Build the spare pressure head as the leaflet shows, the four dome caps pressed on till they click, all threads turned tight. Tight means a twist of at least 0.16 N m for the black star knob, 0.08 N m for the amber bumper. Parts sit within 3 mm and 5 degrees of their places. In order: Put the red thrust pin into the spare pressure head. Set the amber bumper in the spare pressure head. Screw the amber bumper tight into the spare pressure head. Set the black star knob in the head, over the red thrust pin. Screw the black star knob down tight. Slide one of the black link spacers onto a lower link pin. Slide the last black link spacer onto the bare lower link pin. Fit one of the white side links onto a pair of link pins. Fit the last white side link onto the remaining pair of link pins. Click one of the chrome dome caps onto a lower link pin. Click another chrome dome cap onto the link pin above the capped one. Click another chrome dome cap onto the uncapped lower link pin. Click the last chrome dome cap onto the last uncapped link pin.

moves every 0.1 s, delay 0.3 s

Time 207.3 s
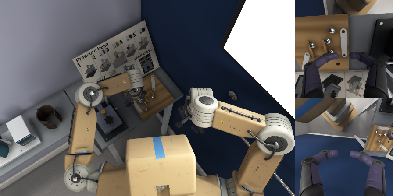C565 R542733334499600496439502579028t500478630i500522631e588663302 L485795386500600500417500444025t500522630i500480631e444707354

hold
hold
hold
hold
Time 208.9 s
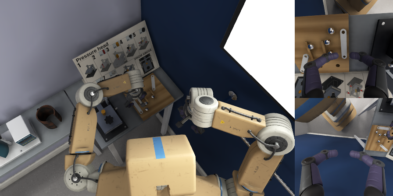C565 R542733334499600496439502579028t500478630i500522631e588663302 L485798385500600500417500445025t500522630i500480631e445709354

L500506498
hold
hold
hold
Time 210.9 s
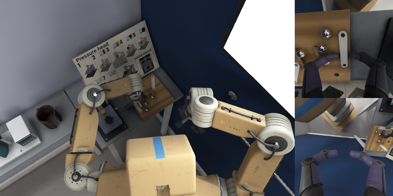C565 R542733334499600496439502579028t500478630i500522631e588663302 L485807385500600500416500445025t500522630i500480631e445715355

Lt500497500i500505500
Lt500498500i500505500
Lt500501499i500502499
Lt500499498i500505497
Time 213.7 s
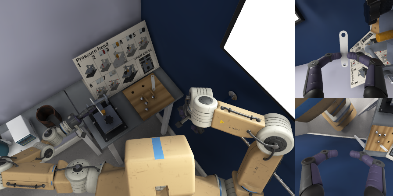C565 R541733334499600496439503579028t500478630i500522631e588663302 L438760365580490559487593534012t500515630i500487631e366726284

L494535499504501507500e502515532
L501522500
L502509499t500492495i500512494
hold
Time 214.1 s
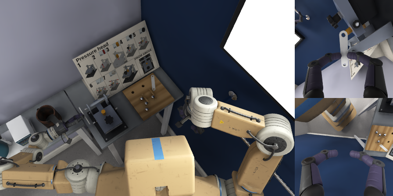C565 R541733334499600496439503579028t500478630i500522631e588663302 L423777361584500555468580550012t500515630i500487631e366729287

hold
hold
hold
hold
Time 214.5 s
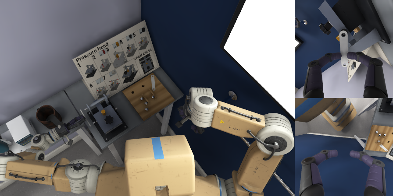C565 R542733334499600496439502579028t500478630i500522631e588663302 L423783361584501555466579551012t500515630i500487631e367732293

L502498500
hold
hold
hold
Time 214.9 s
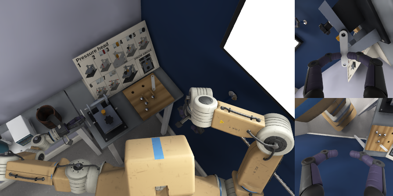C565 R542733334499600496439503579028t500478630i500522631e588663302 L423783361584501555466579551012t500515630i500487631e367732293

L502498499
L504499500
L505500500500499501500
L505500501
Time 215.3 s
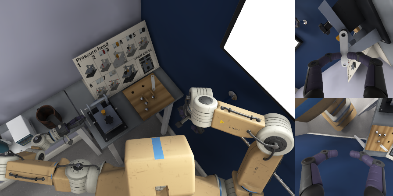C565 R542733334499600496439503579028t500478630i500522631e588663302 L424783361584501555466579551012t500515630i500487631e367732293

L505499501500499500500
L506498502
L506498502
L506498503
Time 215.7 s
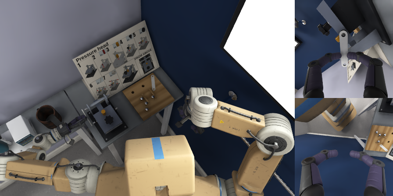C565 R542733334499600496439503579028t500478630i500522631e588663302 L425783361583502556465579550012t500515630i500487631e367732293

L506498503
L506498502
L506498502
L506498502
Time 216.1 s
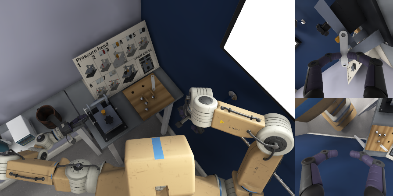C565 R542733334499600496439503579028t500478630i500522631e588663302 L427783363583501556465579550012t500515630i500487631e367732294

L505498502
L504498501
hold
L502498499
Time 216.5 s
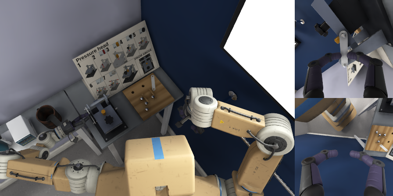C565 R542733334499600496439503579028t500478630i500522631e588663302 L429783364583502556465579550012t500515630i500487631e367733295

hold
hold
hold
hold
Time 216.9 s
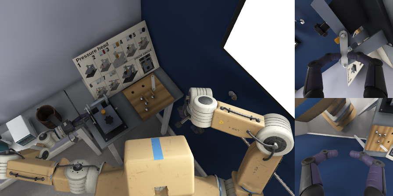C565 R541733334499600496439503579028t500478630i500522631e588663303 L429783364583502556465579550012t500515630i500487631e367733295

hold
L501498500i500511494
Lt500496498i500506497
L501498499t500501500i500500501
Lt500503500i500498500
L500498498t500505500i500495500
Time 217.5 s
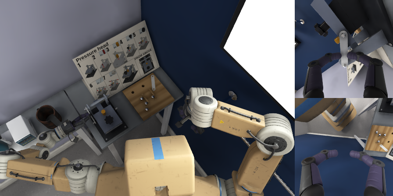C565 R542733334499600496439503579028t500478630i500522631e588663303 L429783364583502556465579550012t500515630i500487631e367733295

L497499496t500505500i500492500
L494499494i500494500
L494498494
L495498495
hold
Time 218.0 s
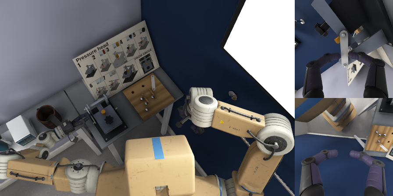C565 R542734334499600496439503579028t500478630i500522631e588663302 L429783364583502556465579550021t500520630i500483631e367732295

L500498498
hold
hold
B500501501
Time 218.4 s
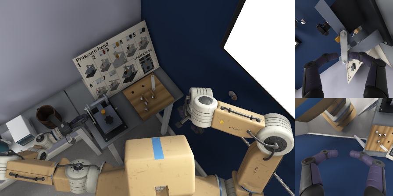C565 R541733334499600496439503579028t500478630i500522631e588663302 L426783362583502556465579550026t500522630i500479631e367732294

B500504508
L500499499 B500511520
B500519534
B499527547
B498533559
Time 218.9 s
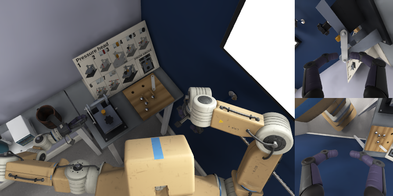C565 R540734335499600496437502578028t500478630i500522631e587663303 L424783361582502557464579549026t500522630i500479631e366732293

B498538567
B498540571
B498542575
B498542575
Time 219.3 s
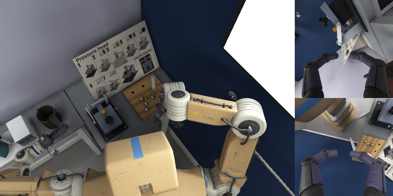C565 R517734340500600496427503568028t500478630i500522631e571663314 L399784348573502569457579544026t500522630i500479631e354732275

B498541572
B498537566
B498531555
B499525544
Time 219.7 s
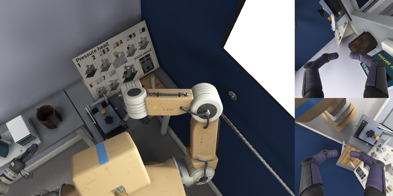C565 R484734341501600496414503550028t500478630i500522631e543663327 L366783323556502583449579533026t500522630i500479631e339732242

B500518531
B500508515
hold
L503497500
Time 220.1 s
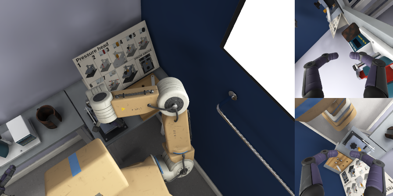C565 R460733336501600497407503537028t500478630i500522631e519663333 L347784301543501590444579525026t500522630i500479631e332732214

hold
hold
hold
hold
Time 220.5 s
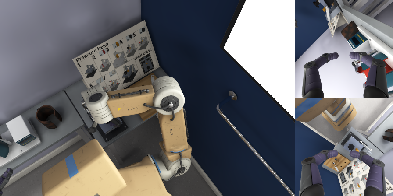C565 R459734336501600496406502535028t500478630i500522631e515663333 L346783299541502591444579524026t500522630i500479631e331732210

hold
R513503504500499500500t500501500i500499500 L510499509503505498500i500499500
R524508509500498500500 L519499520506510497500
R536515519500494500500t500501500 L529491533508514499500
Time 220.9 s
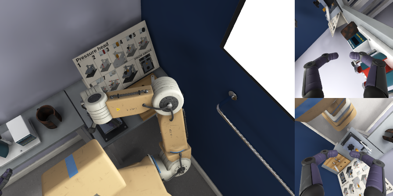C565 R458733336501600496406503535028t500478630i500522631e515663333 L345783299541502591444579524026t500522630i500479631e331732210

R543519526500489500500 L533482539507517504500
R540519526500487500500 L529479533500515511500
R531515524501487500500e523507507 L521481522491510518500
R527514523501487500500 L517482515487508523500
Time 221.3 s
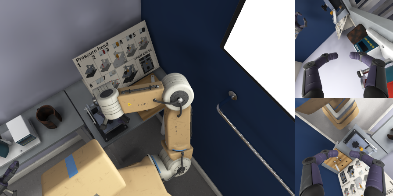C565 R469738342501600497404502529026t500479630i500521631e523665338 L354781309555493583450577539027t500522630i500478631e329737219

R528516528501484500500 L516483513483508527500
R530520536501482500500 L516483515480508531500
R531523542501481500500 L516483515476507535500
R531525545501481501500 L516483515473506536500
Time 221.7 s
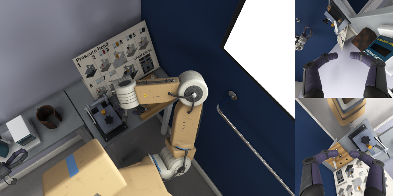C565 R482745352501600497401502510026t500479630i500521630e535669342 L363775319566517573438567540027t500522630i500478631e328731218

R529526547501484501500e508515512 L515484514471505536500
R527526548501487500500e502514512 L515484514470505534500
R524527549502491500500e497516515 L514483514469503533500e534426601
R522528549502495501500 L514484513468501530500e560421594
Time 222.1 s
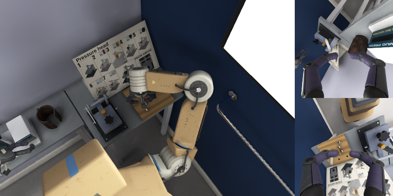C565 R495756370501600497401500483026t500479630i500521630e543676348 L369769325551568553414542529027t500522630i500478631e326722229

R519529550502500501500e491526522 L511485510472500525500e571432574
R517531550502504500500e486530523 L507487506480499518500e564455550
R512533548502508500500e481534524 L503491503489499511500e542477528
R508534547502512500500e474537523 Le520492513
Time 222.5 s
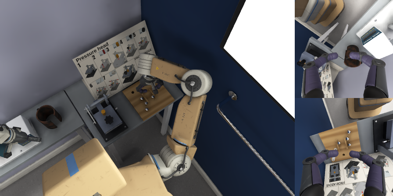C565 R504768391500600498404500472026t500479630i500521630e543683353 L373763330514598514403510522027t500522630i500478631e338694266

R503535542502513500500e470541521
R499535535502511500500e467541517
R496529524502508500500e471536512 L500499498
R494522514e476527507
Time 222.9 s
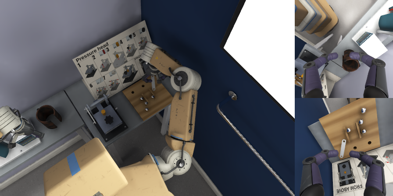C565 R510783411500600498401500484026t500479630i500521630e536697363 L374761331500600501402500520027t500522630i500478631e356681279

R494512505e486516504
R497504501e492509502
hold
hold
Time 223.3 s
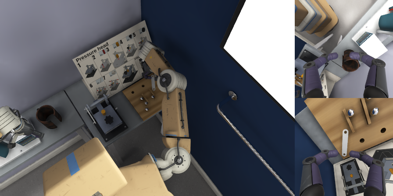C565 R509795421500600499400500493026t500479630i500521630e525711368 L374761331500600501402500520027t500522630i500478631e356681279

hold
hold
R500498497
R499498496 L499499497
hold
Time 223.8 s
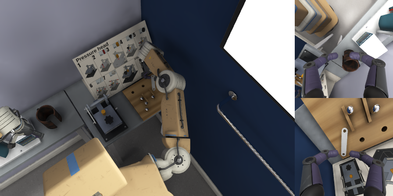C565 R509795421500600500400500493026t500479630i500521630e524712369 L374761331500600501402500520027t500522630i500478631e356681279

hold
hold
R501506497
R501514495
R501520495
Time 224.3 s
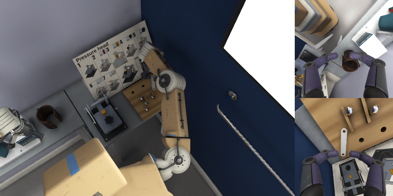C565 R508795421500600500400500493026t500479630i500521630e524712369 L374761331500600501402500520027t500522630i500478631e356681279

R500521496
R500518497e498517503
R500512497e498514502 Le501501504
R500505497 L500499498
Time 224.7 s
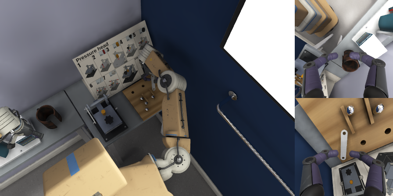C565 R509801420500600500400500493026t500479630i500521630e525715369 L374761331500600501402500520027t500522630i500478631e356681279

hold
hold
hold
Rt500504500i500495500
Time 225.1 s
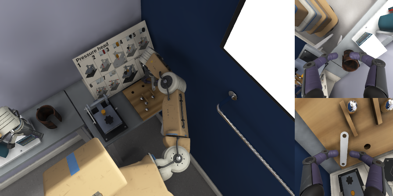C565 R509807420500600500400500493026t500479630i500521630e525719370 L374760331500600501402500520027t500522630i500478631e356681279

hold
Rt500504500i500495500
Rt500503500i500495500
Rt500503500i500495500
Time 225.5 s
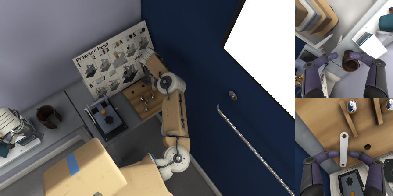C565 R509807420500600500400500493021t500481630i500519631e525719370 L374761331500600501402500520027t500522630i500478631e356682279

Rt500503500i500495500
Rt500500499i500498499
Rt500502498i500495497
R501498498
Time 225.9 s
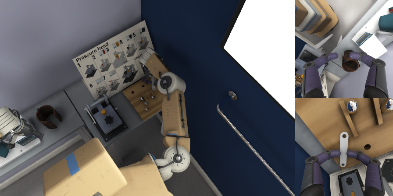C565 R509807420500600500400500493013t500484631i500514631e525719370 L374761331500600501402500520027t500522630i500478631e356682279

R501492498t500503499i500494498
R500485497501501500500t500504498i500494497
R500477492502504500500t500505498i500493497
R498473485503510499500t500506497i500492496
R488471476506523499500
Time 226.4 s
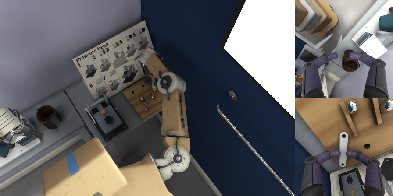C565 R509805420500600500400500494012t500484630i500513631e525719370 L374761331500600501402500520027t500522630i500478631e356682279

R476471470507535501500t500507496i500490494e516479494
R469474469501540507500e509480494
R467478470493539514500t500508496i500488494e511489495
R468481473486537520500e513497497
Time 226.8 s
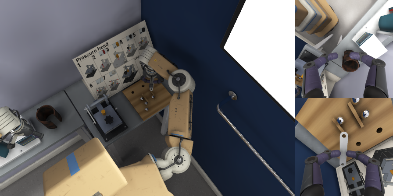C565 R505795414501600507402500518012t500484630i500513631e535712368 L374761331500600501402500520027t500522630i500478631e356681279

R470485476480534522500e515505498
R471486478475531523500
R472489479471528522500
R474491482467524521500
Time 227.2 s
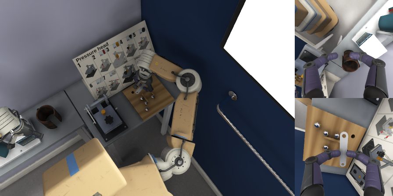C565 R491786402483599500427488567012t500484631i500513631e541706366 L374761331500600501402500520027t500522630i500478631e356682279

R474493483464521520500
R475494484463518519500
R476496484461516518500
R477498485460513517500
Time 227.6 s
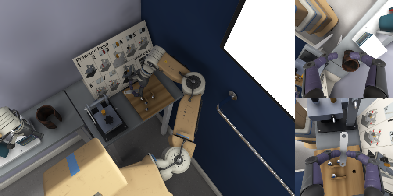C565 R479782394450582474460505592012t500484631i500513631e546713366 L374761331500600501402500520027t500522630i500478631e356682279

R477501485459510516500
R477504486460507514500
R479507488462505513500
R484511491471503510500
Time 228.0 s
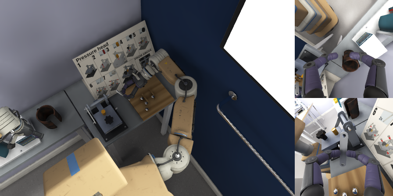C565 R468780388425544450473548583012t500484631i500513631e541727369 L374761331500600501402500520027t500522630i500478631e356682279

R491512494482501507500
R495507496
R499502497498500501500
R500499497
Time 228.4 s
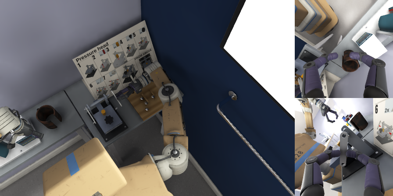C565 R461782384418505443467577554012t500485631i500513631e526743368 L374761331500600501402500520027t500522630i500478631e356682279

hold
R500498498500501500500
Ri500487492
hold
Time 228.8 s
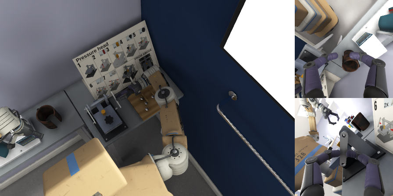C565 R460784384418501443465579551012t500485631i500513631e522748367 L374761331500600501402500520027t500522630i500478631e356682279

R500498497
R498499496
R496500496
R495499495
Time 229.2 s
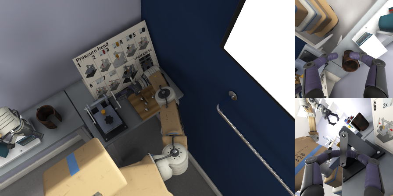C565 R460784384418500443466579551012t500484631i500513631e523748367 L374761331500600501402500520027t500522630i500478631e356682279

R496499495
R496498494
R496498494
R496498494
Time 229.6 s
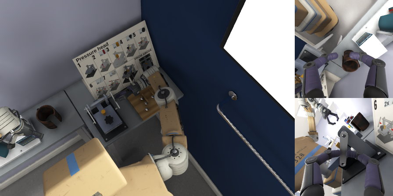C565 R458785383418500443465579551012t500484631i500513631e522748367 L374761331500600501402500520027t500522630i500478631e356682279

R495498494
R495498494
R496498494
R496498495
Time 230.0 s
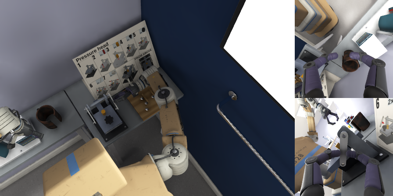C565 R456785382418500443466579551012t500484631i500513631e522748367 L374761331500600501402500520027t500522630i500478631e356682279

R495498495
R496498495
hold
R500498498
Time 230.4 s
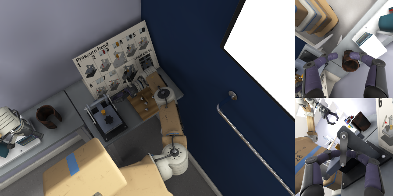C565 R454785381418500443466579551012t500484631i500513631e521748367 L374761331500600501402500520027t500522630i500478631e356682279

hold
hold
hold
hold
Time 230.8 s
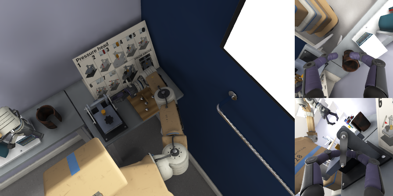C565 R454785381418500443466579551012t500484631i500513631e521748367 L374761331500600501402500520027t500522630i500478631e356682279

hold
Rt500504497i500493496
R501498498t500501500i500499500
Rt500498500i500502500
R503498499t500496500i500504500
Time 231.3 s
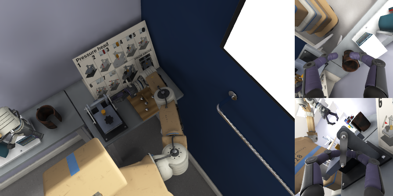C565 R454785381418500443465579551012t500484631i500513631e521748367 L374761331500600501402500520027t500522630i500478631e356682279

R510496504501500500500t500492500i500509500
R518494510503499498500t500495500
R528492515514496492500
R534490516527492485500t500500499i500502499
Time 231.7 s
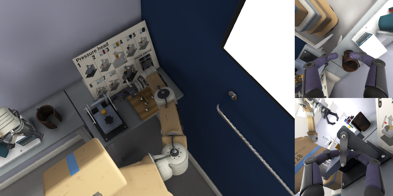C565 R455785381418500443465579551017t500481631i500515631e521748367 L374761331500600501402500520027t500522630i500478631e356682279

R533491513534491481500
R529495509537490478500
R526498506537489476500
R524501504536489475500
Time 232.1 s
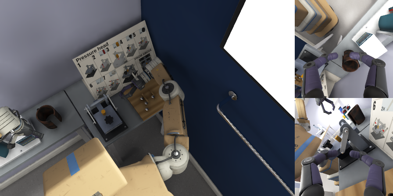C565 R467783388424528441472568568028t500477630i500521631e527738369 L374761331500600501402500520027t500522630i500478631e356682279

R523504503535490473500
R522507502533491471500
R522511503531492469500
R521516504528493469500e479478497
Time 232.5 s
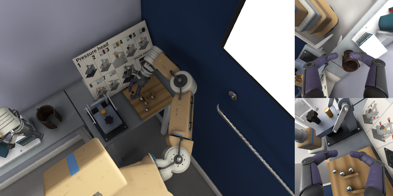C565 R479785392450577460478533592028t500478630i500522630e537715368 L374761331500600501402500520027t500522630i500478631e356682279

R516517503519495477500e477489500
R511514502510498486500
R506510501504499493500
hold
